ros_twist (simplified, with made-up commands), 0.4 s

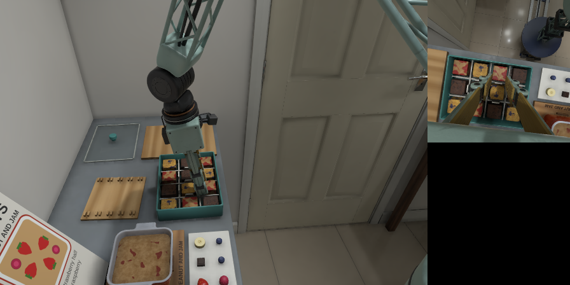R 514 -464 54, -18 0 -98, -2 100 0, 42. Camera 534 184 677, -7 -80 -59, -100 9 0

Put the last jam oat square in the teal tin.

twist: {linear: {x: 0.000, y: 0.000, z: -0.001}, angular: {x: 0.00, y: 0.00, z: -0.02}}
gripper: {position: 0.047}
